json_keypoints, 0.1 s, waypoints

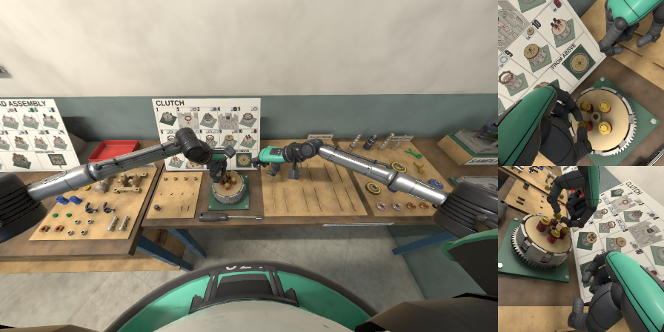R 468 -78 73, 8 16 -98, 46 87 18, 14, tips 17 26 106, 17 68 108, 6 43 74, -10 40 66, -21 39 60. L 430 82 88, -30 -3 -95, -92 29 28, 3, tips 18 -34 105, 19 -59 109, 7 -45 65, -10 -42 58, -21 -41 52. Base. Head -3 51. Camera 80 -4 595, 62 -3 -78, -5 -100 0
{"right": {"points": [457.9, -97.6, 190.8, 460.0, -93.4, 69.7, 475.7, -63.4, 75.9], "thumb": [17.0, 26.3, 106.5], "index": [17.3, 67.8, 108.0], "middle": [6.1, 43.5, 73.9], "ring": [-9.5, 40.3, 65.7], "little": [-21.2, 38.8, 59.8]}, "left": {"points": [465.4, 85.2, 202.7, 419.1, 85.1, 91.4, 440.2, 78.4, 85.0], "thumb": [17.8, -34.0, 105.5], "index": [18.6, -59.3, 108.6], "middle": [6.7, -44.6, 64.8], "ring": [-10.3, -41.6, 57.7], "little": [-21.4, -40.8, 52.2]}, "base": [0.0, 0.0, 0.000], "head": [-0.051, 0.888]}

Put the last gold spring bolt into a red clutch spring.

{"right": {"points": [458.9, -97.6, 191.1, 460.9, -93.3, 70.0, 476.6, -63.4, 76.2], "thumb": [17.0, 26.4, 106.5], "index": [16.9, 67.6, 108.1], "middle": [6.1, 43.8, 73.7], "ring": [-9.5, 40.4, 65.8], "little": [-21.0, 38.8, 59.9]}, "left": {"points": [464.7, 85.2, 199.1, 420.5, 84.6, 87.1, 438.8, 78.8, 81.7], "thumb": [17.9, -35.6, 104.4], "index": [18.4, -55.2, 105.7], "middle": [6.7, -44.7, 64.8], "ring": [-10.0, -41.3, 57.8], "little": [-21.1, -40.8, 52.1]}, "base": [0.3, -0.2, 0.000], "head": [-0.053, 0.886]}
